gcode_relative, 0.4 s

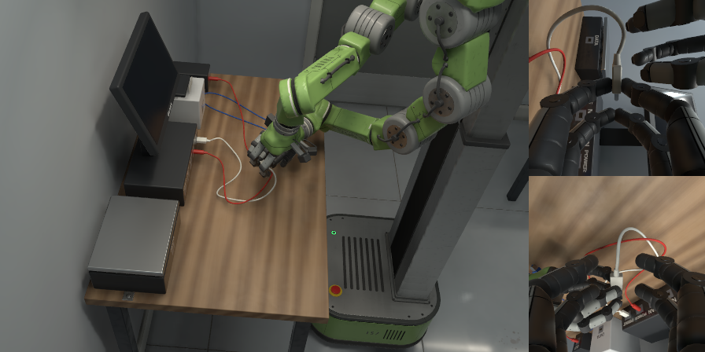R 410 213 145, 16 -17 -97, 70 71 -1, 37, tips 19 -26 147, 18 27 146, -18 28 146, -18 -28 146. L 447 166 118, 68 73 1, 0 -1 100, 3, tips 18 9 146, 18 -10 146, -18 -7 146, -18 3 146. Base. Camera 419 1145 1086, 0 -69 -73, -100 -7 6

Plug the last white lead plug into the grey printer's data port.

T1 G91 G1 X4.5 Y-4.3 Z-20.8 A-1.5 B0.6 C-0.5 S23.5
T1 M100 (thumb) 0.0 5.7 0.0
T1 M100 (index) 0.0 -3.0 0.0
T1 M100 (middle) 0.0 -4.0 0.0
T1 M100 (ring) 0.0 4.0 0.0
T2 G91 G1 X0.0 Y0.0 Z0.0 A0.0 B0.0 C0.0 S0.5
